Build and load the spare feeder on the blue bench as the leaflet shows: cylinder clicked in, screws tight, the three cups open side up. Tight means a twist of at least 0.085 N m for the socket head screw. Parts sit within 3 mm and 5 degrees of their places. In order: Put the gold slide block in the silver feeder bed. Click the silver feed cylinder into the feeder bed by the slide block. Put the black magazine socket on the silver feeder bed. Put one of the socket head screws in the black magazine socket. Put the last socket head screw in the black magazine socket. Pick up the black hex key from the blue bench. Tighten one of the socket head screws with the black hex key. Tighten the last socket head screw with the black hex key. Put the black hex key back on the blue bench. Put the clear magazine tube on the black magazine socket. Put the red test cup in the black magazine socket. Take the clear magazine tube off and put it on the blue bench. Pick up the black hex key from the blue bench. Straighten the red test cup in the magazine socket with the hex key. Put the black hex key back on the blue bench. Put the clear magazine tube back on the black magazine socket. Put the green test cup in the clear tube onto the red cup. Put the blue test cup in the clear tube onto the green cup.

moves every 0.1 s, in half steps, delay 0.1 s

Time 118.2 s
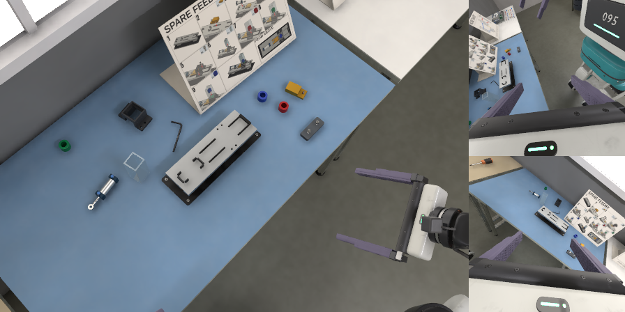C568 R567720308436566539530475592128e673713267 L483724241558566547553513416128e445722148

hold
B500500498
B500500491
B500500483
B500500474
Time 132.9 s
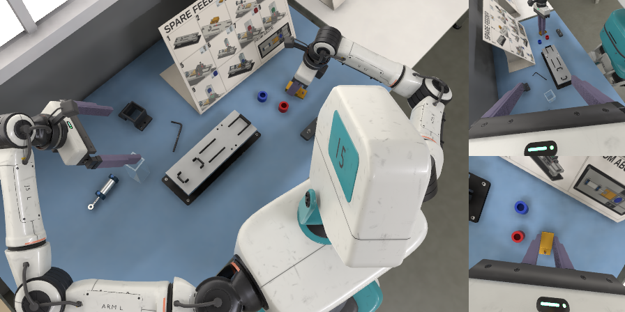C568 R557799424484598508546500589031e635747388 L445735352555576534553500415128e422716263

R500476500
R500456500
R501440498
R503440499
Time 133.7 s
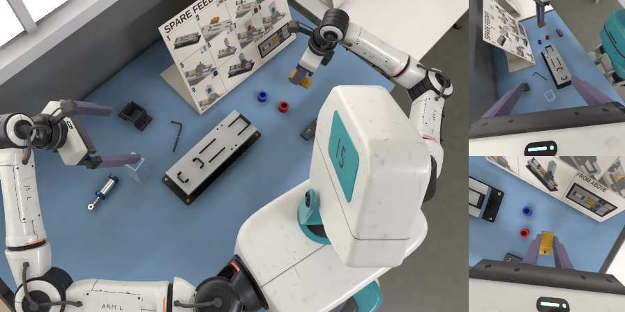C568 R557783424484598508546500589031e633742391 L445735352555576534553500415128e422716263

hold
R491498490500508500500
R479498482500520500500
R467496473501528498500
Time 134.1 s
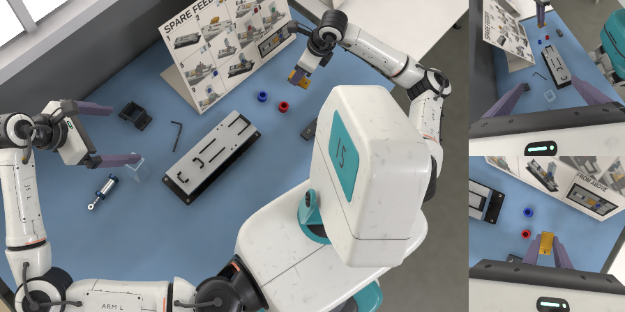C568 R555782422485598509553500585031e631742392 L445735352555576534553500415128e422716263

R461494466500534500500e469494514
R458494463500536500500e473486516
R458496463500536500500e466482517
R458496463499538502500e464478517
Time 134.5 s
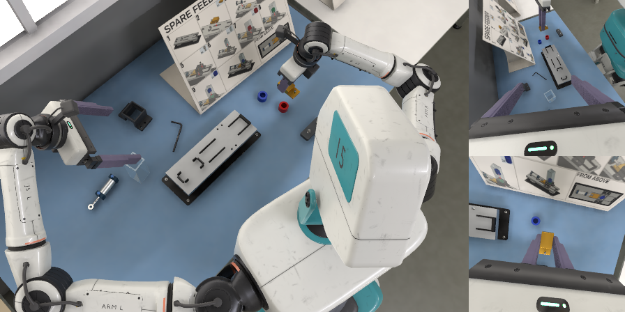C568 R546781414489598513574499568031e623740395 L445735352555576534553500415128e422716263

R458494463499538502500e461472518
R459494461499536502500e455468517
R459494461498536499500e453468517
R458494463498538499500e448466515
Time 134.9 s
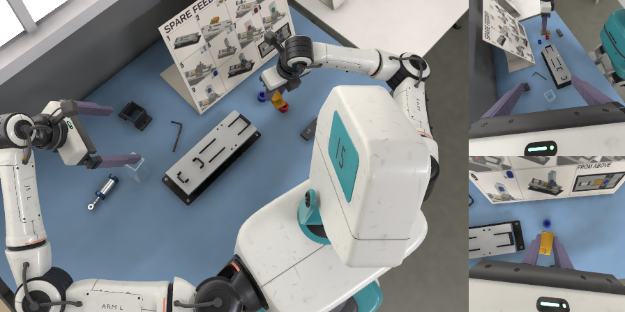C568 R537780406493598516590500544031e614734399 L445735352555576534553500415128e422716263

R460496464499538502500e451462512
R460496464499538502500e448468508
R459494461500538500500e440472506
R459494461500536500500e437468502
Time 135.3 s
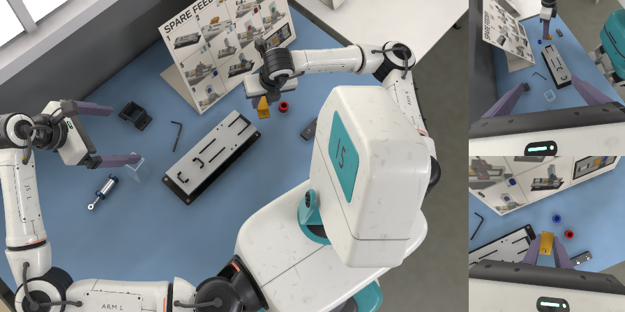C568 R527779397498598517599500516031e601727401 L445735352555576534553500415128e422716263

R459494461499536502500e441466499
R458494463499538502500e444472496
R459494461500538500500
R459496461500536500500
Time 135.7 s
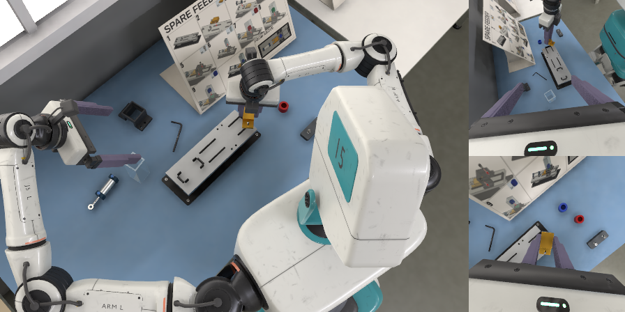C568 R518778389503598517599500487031e588721400 L445734352555576534553500415128e422715263

R461498462500536500500e443470487 Le501502498
R459494461499538502500e444456484
R459492461499538502500e444462479
R459496461500536500500e444476477
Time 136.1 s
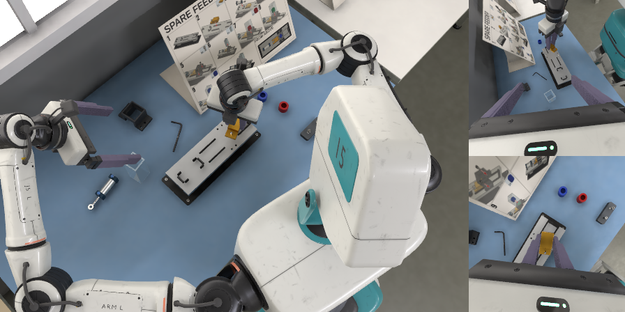C568 R509777380507598516591500459031e574714396 L445735352555576534553500415128e422716263

R458494463499536502500e443490475
R461494462499536502500
R464500465499532502500e452488474
R473514475500522500500e466488481
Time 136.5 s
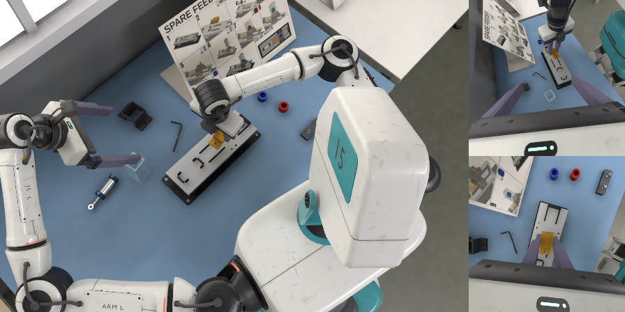C568 R501777372511598513577500436031e563711390 L445735352555576534553500415128e422716263

R486528486500514500500e479498488
R495526496e494508498
R498512499e500506500
R500502500
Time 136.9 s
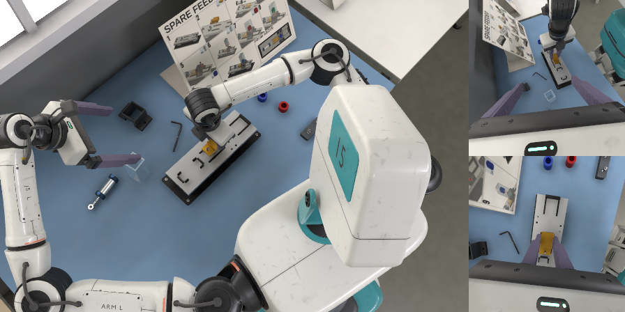C568 R499781370512598513573500431031e560712389 L445735352555576534553500415128e422715263

R501502498
hold
R500500500
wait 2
R502510501
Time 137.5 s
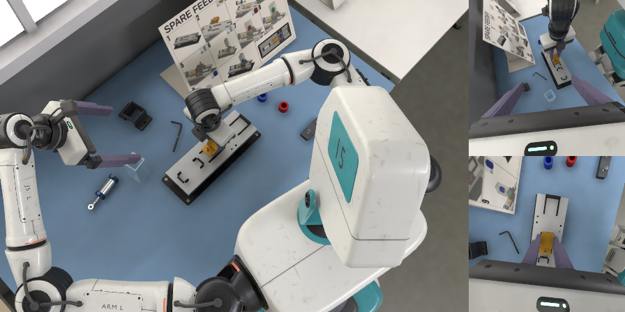C568 R499782370512598513573500431031e560712389 L445735352555576534553500415128e422716263

R502522501500502500500
R502526501
R500522500
R500512500
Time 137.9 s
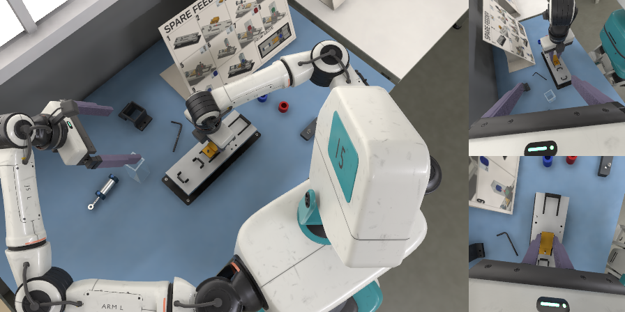C568 R499786370512598512572500431031e560714389 L445735352555576534553500415128e422716263

hold
hold
R500504500500500500523 L498506499494492500460
L496510499487486500460
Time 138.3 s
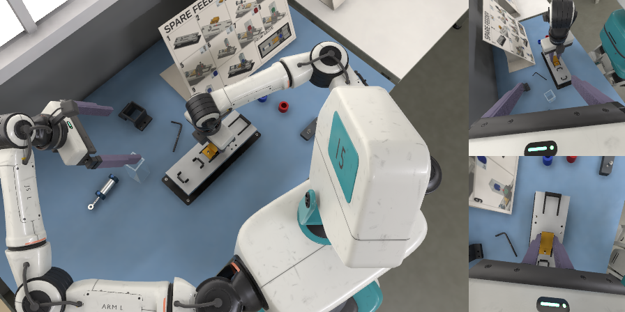C568 R499787370512598513572500431031e560714389 L445735352554577534555498417128e422716263

L494512500482480497460
L492516499478474496500
L492518497475472497460
R500496500 L495516496475472497460
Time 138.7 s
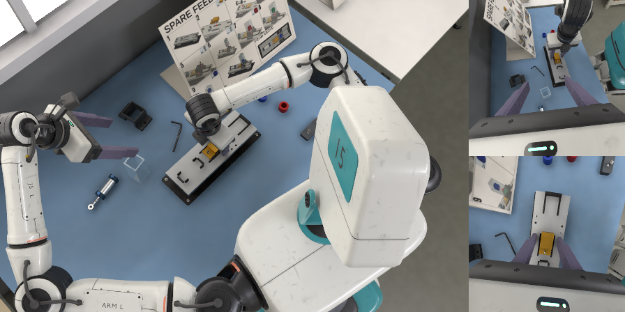C568 R499787370512598513572500431054e560715389 L444739352550581531569484430078e422715263

R498474499 L494516498477470498469
R501448503502498501500 L492516497477472498500
R521442523507486498500 L493518495475472497500
R545448546512474496500 L495518496475472497500
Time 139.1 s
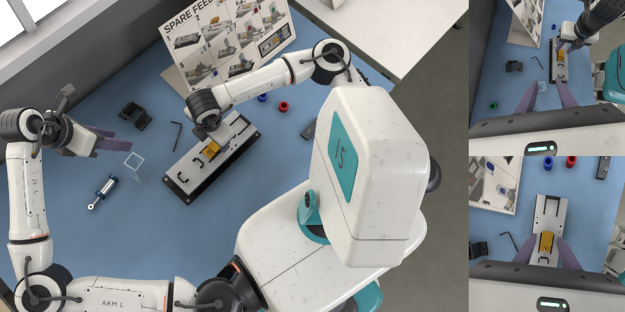C568 R501778372512598516575501434054e562709390 L442742351545585526582471451047e423714265

R555456559517470495500 L495516496477472498500
R558462562519468494500 L493516495477472498500
R558466562518466492500 L492516497477470498500
R558466562517468494500 L494518498477470498500
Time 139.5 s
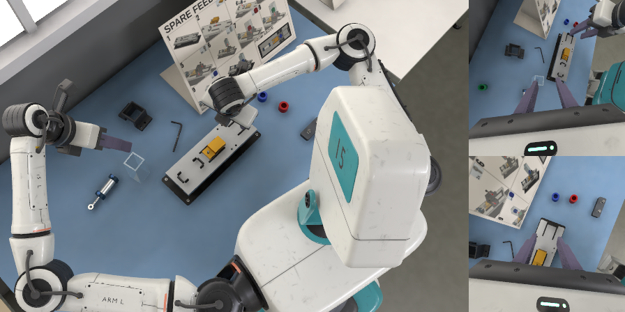C568 R513769385509594531589506456054e576703395 L441746350542589520590463477047e423713267

R560466563519468494500 L495516496479470499500
R558466562519468494500 L493516495480470501500
R556466561517468494500 L491516497480470503500
R556464561518468492500 L492518497480468503500
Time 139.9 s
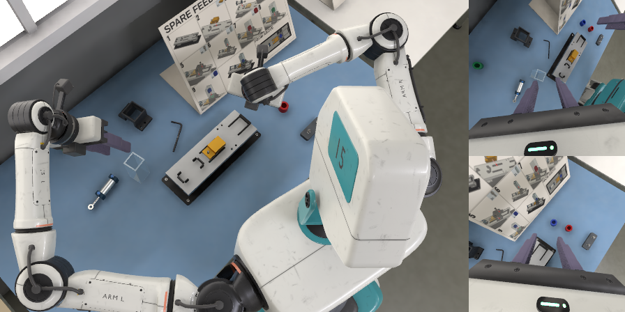C568 R526762399503589546598507481054e593699398 L439750349538591515592461505047e423712269

R555464563520468492500 L494518498482468504500
R554466561519468494500 L492516497483468505500
R555466559517468495500 L493516495482468504500e501492503
R553466558517470494500 L493516495482468504500e502488507
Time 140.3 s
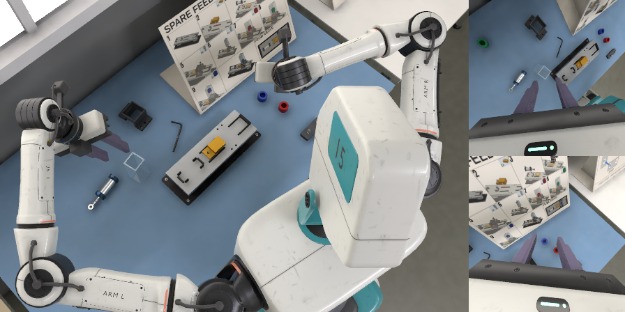C568 R538754413493582558600504507054e615698397 L438754348532594510588466533047e423711270

R544472548515476495500 L492516497482468504500
R531480533510482495500 L492518497482468504500
R515488518507490498500 L493518495483468505500
L493516495483468506500
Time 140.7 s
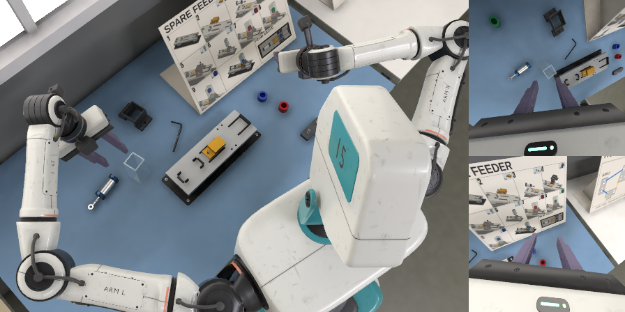C568 R545749421486577563598500521054e628700394 L436757347527596504577475558047e424710272

L493516495483468506500
R500502500 L492516497485468507500
L491516497486468508500
L492516497486466508500
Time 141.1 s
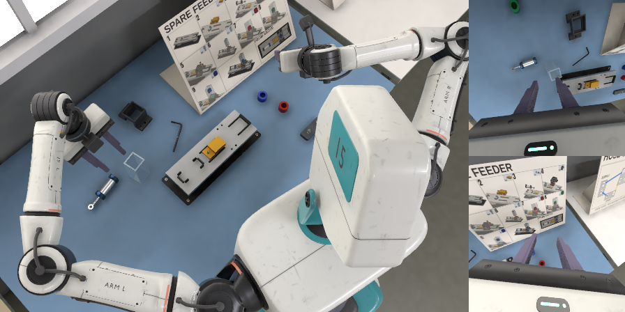C568 R545749421486576563598500521054e628700394 L435761347522598499561487578047e424710274

L492516497488466510500
L491516497490466511500
L493516495490468511500
L493516495490468511500
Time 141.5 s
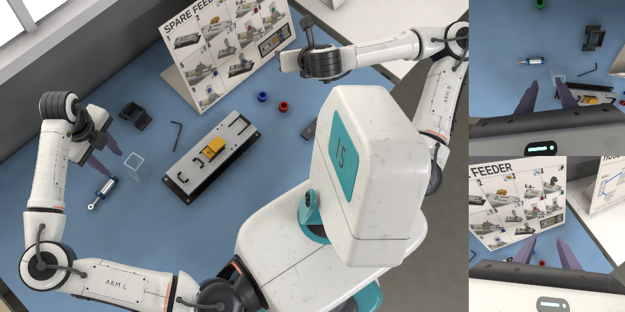C568 R545749421486576563598500521054e628700394 L433765346515599495539499592047e424709275

L492516497490466511500
L492516497488466510500
L493516495487466512500
L493516495489466513500
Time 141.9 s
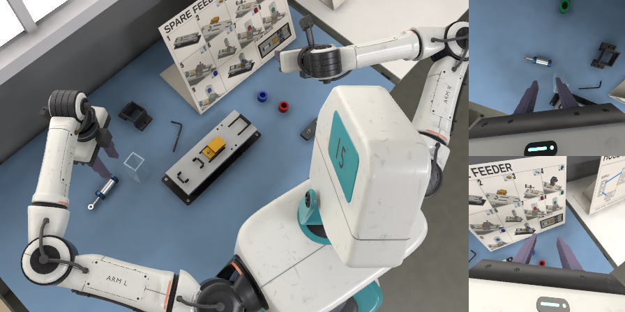C568 R545749421486576563598500521054e628700394 L431768345509599489513510599047e425709278

L492516497491468512500
L492516497491468512500
L492516497493466514500
L491516497494466515500e504490508
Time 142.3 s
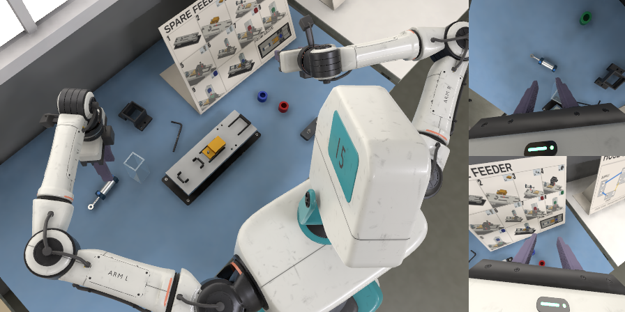C568 R545749421486576563598500521054e628700394 L430772344502599483485517597047e426709280

L492516497494468515500e504492508
L492514497496468516500
L493516495498468516500
L491516497497466518500
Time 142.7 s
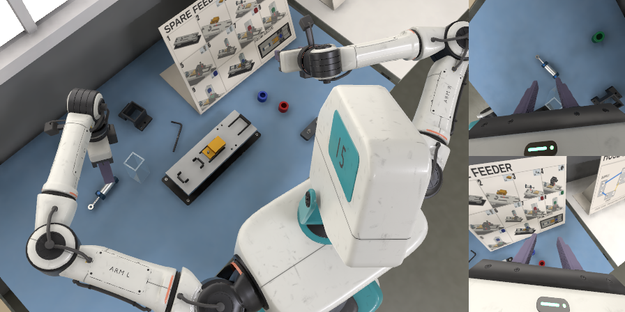C568 R545749421486576563598500521054e628700394 L428775343495598480459516590047e426708282

L491516497497466518500
L492516497498468516500
L492516497498468516500
L492514497496468518500
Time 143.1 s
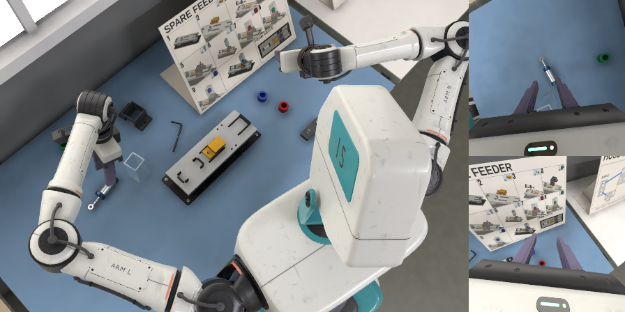C568 R545749421486576563598500521054e628700394 L426779343488596476436510576047e427709284

L493514495496468518500
L493514495497468518500
L492514497499472515500
L494510498500478513500
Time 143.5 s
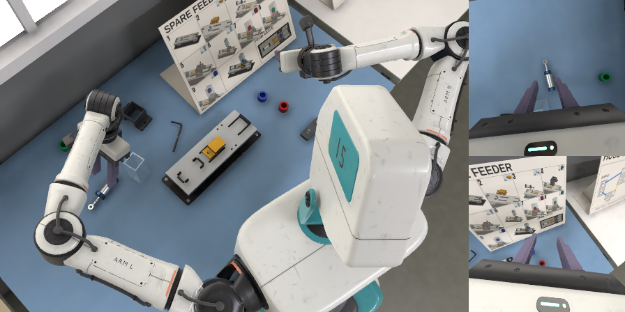C568 R545749421486576563598500521054e628700394 L424782342482594470419503558047e428710288

L496506499499486508500
hold
hold
L501500498500500500500
hold
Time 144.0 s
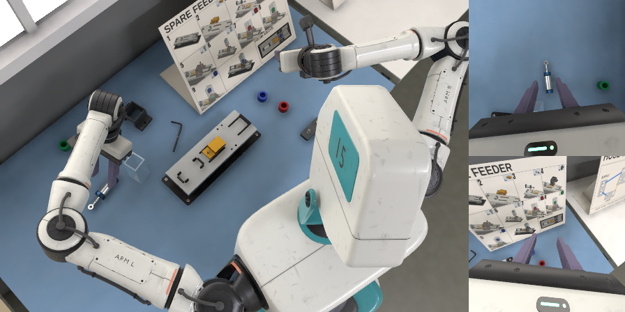C568 R545749421486576563598500521054e628700394 L424783342480593469415500553047e429710289

L500500500
hold
hold
L498518499
L496536499
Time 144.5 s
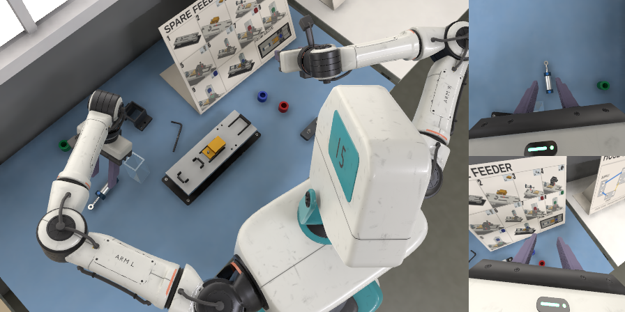C568 R545749421486576563598500521054e628700394 L424784342480593469415500553047e428711289

L493550495500502500500
L493554495
L495550496
L498540499
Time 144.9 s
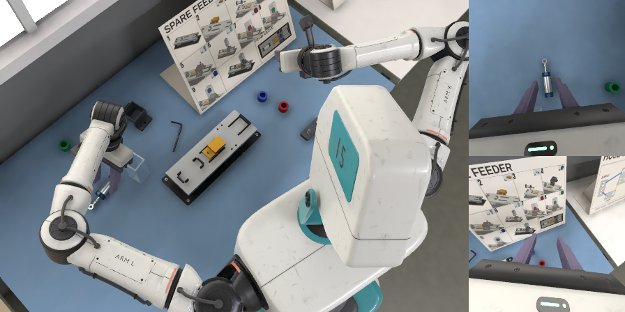C568 R545749421486576563598500521054e628700394 L423796341480593469415500553047e428716289

L500524500
L500510500
L500504500
hold
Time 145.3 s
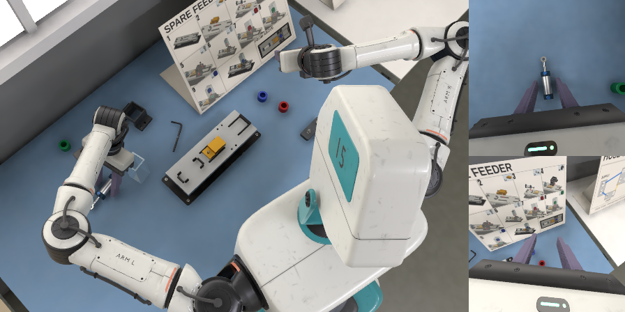C568 R545749421486576563598500521054e628700394 L423799341480593469415500553047e428718289

hold
hold
L500500500500500500460
L500500500500500500460
L500500500500500500460
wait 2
L500500500500500500470
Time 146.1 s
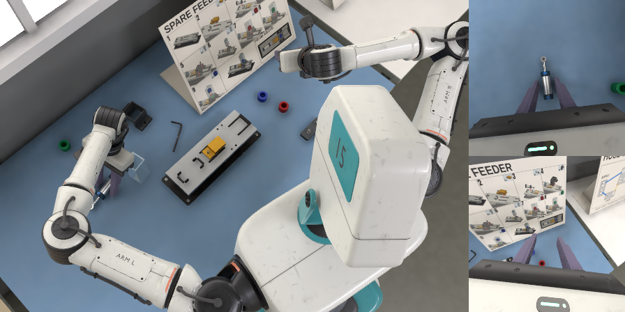C568 R545749421486576563598500521054e628700394 L423799341480593469415500553021e428718289

hold
hold
L500492500
L500476500
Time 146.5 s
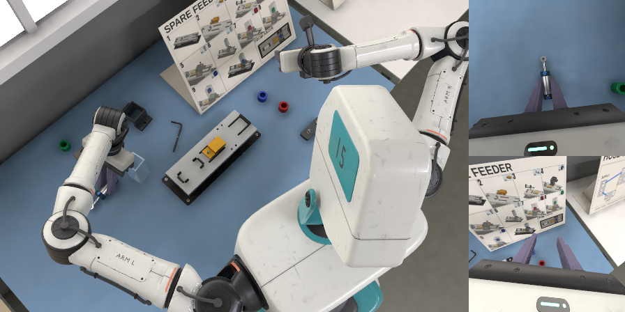C568 R545749421486576563598500521054e628700394 L423799341480593469415500553020e428717289

L499456502
L501440503
L503440503e503466499
L501450503
